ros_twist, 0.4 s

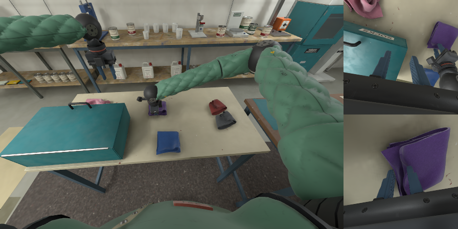R 698 53 36, 29 0 -96, 96 0 29, 26. L 717 266 294, 0 1 -100, 6 -100 -1, 40. Base. Head -5 48. Camera 136 -5 626, 66 -6 -75, -9 -100 0

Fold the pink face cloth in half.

right_twist: {linear: {x: -0.053, y: -0.001, z: 0.004}, angular: {x: 0.00, y: 0.48, z: 0.00}}
right_gripper: {position: 0.026}
left_twist: {linear: {x: 0.000, y: 0.000, z: 0.000}, angular: {x: 0.00, y: 0.00, z: 0.00}}
left_gripper: {position: 0.040}
cmd_vel: {linear: {x: 0.000, y: 0.000}, angular: {z: 0.000}}
head: {pan: 0.00, tilt: 0.00}
